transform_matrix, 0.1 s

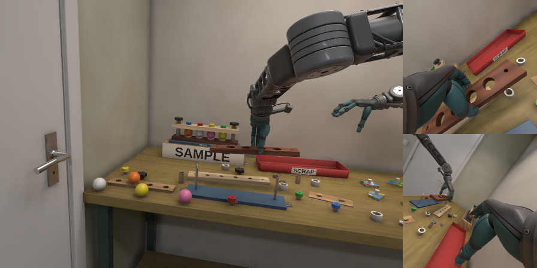R 355 -263 1097, 38 32 -87, 67 55 50, 96, tips 15 -12 123, 21 106 124, 4 106 125, -13 107 122. L 536 128 1011, -1 1 -100, -50 87 1, 48, tips 15 -15 124, 21 -77 125, 4 -77 125, -12 -77 122. Base. Camera 85 999 1263, 63 -75 -22, -76 -65 6
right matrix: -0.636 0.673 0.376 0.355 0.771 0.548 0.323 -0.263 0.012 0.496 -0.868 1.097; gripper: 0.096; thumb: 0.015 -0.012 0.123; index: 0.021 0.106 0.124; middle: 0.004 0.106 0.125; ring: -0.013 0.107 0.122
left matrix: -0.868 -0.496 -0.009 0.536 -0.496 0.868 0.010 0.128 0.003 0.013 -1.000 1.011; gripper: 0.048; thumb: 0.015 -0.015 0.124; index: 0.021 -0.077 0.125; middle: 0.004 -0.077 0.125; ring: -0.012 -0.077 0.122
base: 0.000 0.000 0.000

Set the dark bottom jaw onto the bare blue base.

right matrix: -0.636 0.674 0.376 0.355 0.772 0.548 0.323 -0.263 0.011 0.496 -0.868 1.097
left matrix: -0.872 -0.489 -0.008 0.530 -0.489 0.872 0.010 0.181 0.002 0.013 -1.000 1.013; gripper: 0.033; thumb: 0.017 -0.060 0.108; index: 0.020 -0.051 0.118; middle: 0.005 -0.063 0.121; ring: -0.013 -0.071 0.121
